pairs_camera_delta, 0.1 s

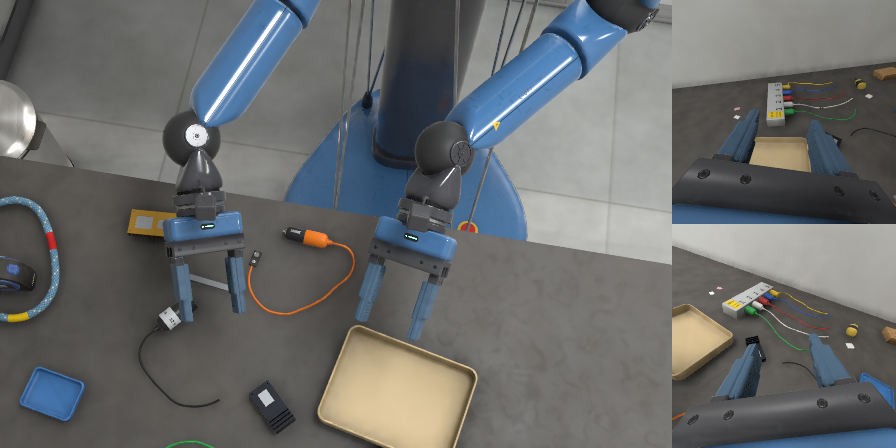R -162 110 1103, 12 99 3, -91 12 -41, 60. L 66 121 1048, -31 95 0, -90 -29 33, 60. Base. Camera 1240, 0 -36 -93

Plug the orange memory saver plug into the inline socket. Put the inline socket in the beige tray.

R: position x=-16 y=+7 z=-11 rotation rx=-5.5 ry=+4.4 rz=+5.8 | L: position x=-8 y=-11 z=+17 rotation rx=-4.5 ry=+1.9 rz=+6.2 | base forward=+0 left=+0 turn_left=+0.0
